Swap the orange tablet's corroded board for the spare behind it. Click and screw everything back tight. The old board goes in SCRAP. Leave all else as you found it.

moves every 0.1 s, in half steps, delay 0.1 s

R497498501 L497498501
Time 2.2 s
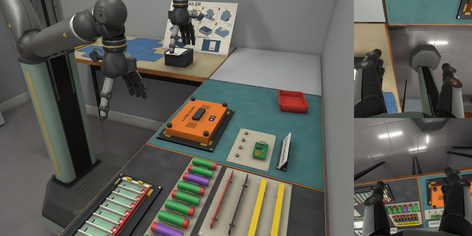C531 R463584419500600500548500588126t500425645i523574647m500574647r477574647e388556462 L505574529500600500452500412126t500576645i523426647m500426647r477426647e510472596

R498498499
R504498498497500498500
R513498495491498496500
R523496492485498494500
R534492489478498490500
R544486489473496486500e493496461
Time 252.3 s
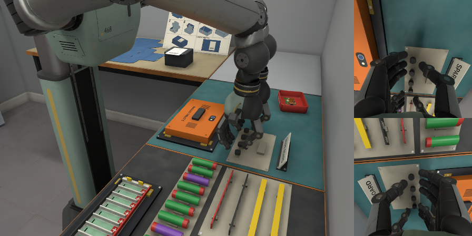C531 R541606398497600501409497542025t500479645i523521646m500521646r477520647e480502371 L554607425498600501591503458025t500522645i523480647m500479647r477480647e538503491

hold
hold
hold
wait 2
R499498504
L499500504
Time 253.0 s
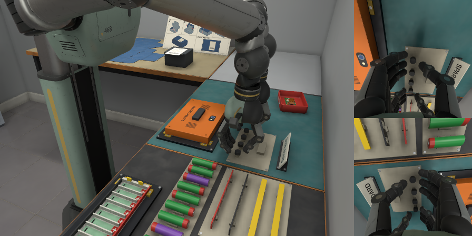C531 R541608398497600501409497542025t500478645i523521646m500521646r477521646e480504371 L554606425498600501591503458025t500522645i523480647m500479647r477480647e538503491

R498498503
hold
hold
R499504502 L497502501500498500500
R502508501 L497506501
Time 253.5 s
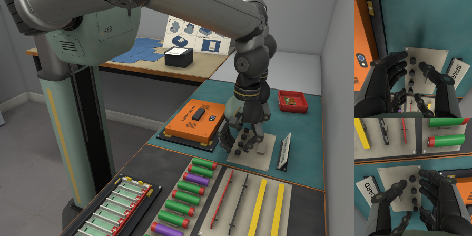C531 R541608398497600501409497542025t500478645i523521646m500521646r477521646e481504371 L554607425498600501591503458025t500522645i523480647m500479647r477480647e538503492

R502510501 L499510502
R499510502 L499510502
R499508502 L499508502
R499506502t500502500i500499500m500499500r500499500 L499504502t500498500i500502500m500502500r500502500
Rt500505500i500496500m500496500r500495500 L499502502t500495500i500505500m500505500r500505500
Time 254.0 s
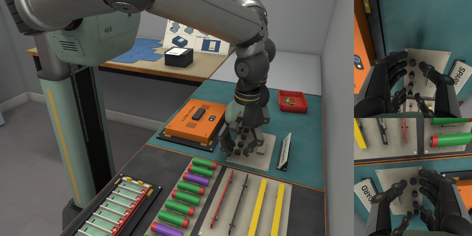C531 R541611398497600501409497542025t500478645i523520646m500521646r477521646e481505371 L554609425498600501591503458025t500522645i523480647m500479647r477480647e538505491

Rm500496500 Lt500495500i500506500m500505500r500505500
Rt500505500i500496500m500496500r500495500 Lt500495500i500506500m500505500r500505500
Rt500505500i500496500m500496500r500495500 Lt500495500i500506500m500505500r500505500
Rt500505500i500496500m500496500r500495500 Lt500495500i500505500m500505500r500505500
Rt500505500i500496500m500495500r500495500 Lt500499499i500501499m500501499r500501499
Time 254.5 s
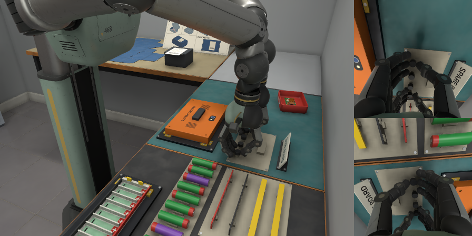C531 R541611398497600501409497542014t500484645i523515646m500516647r477514647e481506371 L554610425498600501591503458013t500516645i523488647m500485647r477487647e538505491

Rt500499500i500496500m500501500 Lt500496498i500501499m500503498r500501499
Rt500502499i500501500m500499499r500499500 Lt500492496i500502498m500505497r500502498
Rt500506497i500500499m500496498r500499499 Lt500491497i500503499m500506498r500503499
Rt500509496i500498499m500494498r500497498 Lt500492497i500503499m500507498
Rt500510496i500497499m500493498 Lt500494498
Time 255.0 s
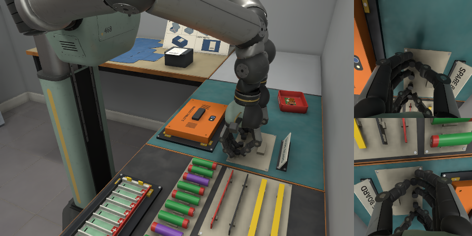C531 R541611398497600501409497542012t500486644i523512646m500516647r477510646e481506371 L554610425498600501591503458011t500513644i523491645m500484647r477490645e538505491

R498494503t500508497 L498494503t500494498m500509497r500501500
R495476504 L497478505i500501500r500501500
R492458504500496500500t500506498m500491497 L495460511500496500500
R484454513500470500500 L489454526500478500500
R474460521500438500500i500499500m500490497 L482460541500456500500
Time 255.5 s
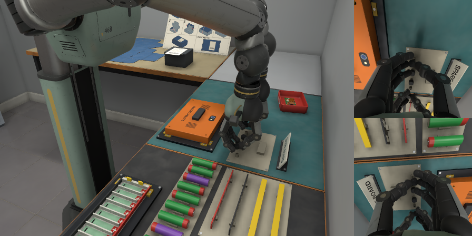C531 R540605399498600501407497538011t500489644i523510645m500517647r477508645e480503371 L553604427498600501592503462011t500513644i523493645m500484647r477492645e539503493

R471472524500414500500 L484474545500428500500
R472484522500400500500e494462513 L485486543500406500500e521510546
R472492522500394500500e496462517 L484494540500398500500e520514545
R470494523500394500500 L484494537500398500500e515508542
R468496522500394500500 L483496539502398501500e512502540
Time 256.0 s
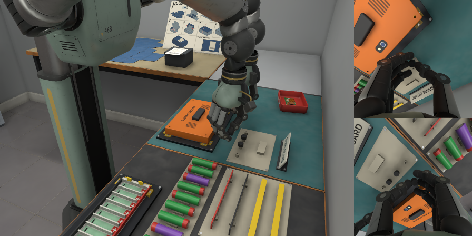C531 R533600405497600499412497453011t500489644i523509645m500517647r477508645e477492372 L549599438498600499593502538011t500512644i523493645m500484647r477492645e544502507

R468498522498392499500e495484504 L483496539502396501500i500501500m500510497r500501500e510502538
R468498522499394497500e495494497 L483498539500396500500e507496536
R469498520500394500500e494488501 L483498539500396500500e507502536
R471498521500392500500e496494499 L483498539500396500500e505498535
R471502521500394500500e496502495 L483498539500394500500e503496531
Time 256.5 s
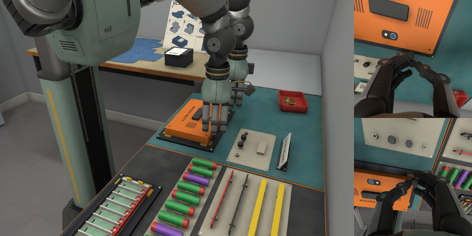C531 R525600410500600497494497400011t500489644i523509645m500517647r477508645e475487374 L545599448500600497520503598011t500513644i523494645m500484647r477493645e547502518

R476508517500410500500e499502497 L484498537500396500500e502498528
R481514514500430500500 L484500537500398500500e500492524
R490512508500462500500 L488508531502414501500e502500518
R496504502500488500500t500505498m500489496r500499500 L490516522500434500500m500511496e505516511
L492512512500462500500e504514505
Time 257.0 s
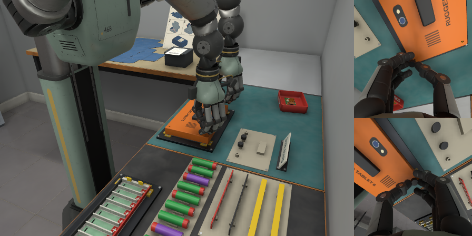C531 R520602414501600498554498416011t500489644i523509645m500517647r477508645e475486373 L541600458502600498436502577011t500513644i523494645m500484647r477493645e548500526

L496502502500486500500
hold
L497498501
R497498501
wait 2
R497498498
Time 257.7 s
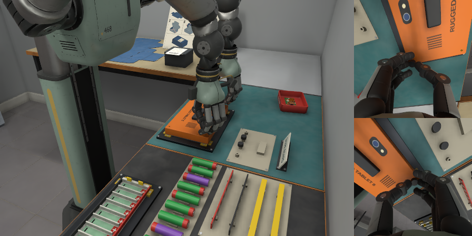C531 R520602414501600498554498416011t500488644i523509645m500517647r477507645e475486373 L541601459502600498427502569011t500513644i523494645m500484647r477493645e548502527

hold
hold
hold
R499502502 L500502500
R499504502499498497500 L502506501
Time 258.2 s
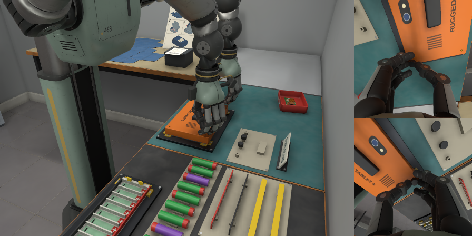C531 R520602413501600498554498416011t500488644i523509645m500517647r477507645e475486373 L541601459502600498427502569011t500513644i523494645m500484647r477493645e548502527

R497506501 L502506504
R497506501 L501504503
R496506502 L499504502
R497504501 L497504501
R497504501 L497504501
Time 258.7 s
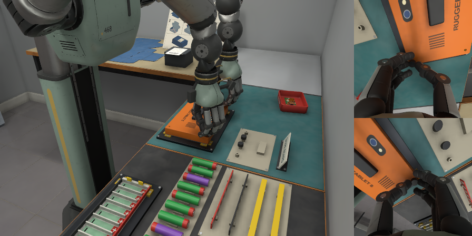C531 R520604414502600498555497417011t500488644i523509645m500517647r477507645e475487373 L542603459502600498427502569011t500513644i523494645m500484647r477493645e548503528

R499504502 L497504501
L497504501
R497498501 L499498502
hold
hold
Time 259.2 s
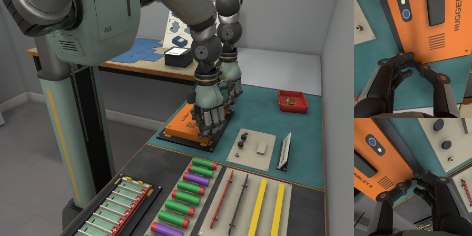C531 R520605414502600498555497416011t500488644i523509645m500516647r477507645e475488373 L542604459502600498427502569011t500513644i523494645m500485647r477493645e549504527

hold
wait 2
R501498498500550500500 L498496499500550500500
R504498498502600501500 L499496497500600500500
R502498497502616501500 L499496497500616500500e495478494
R501498498500618500500 L499496497500618500500
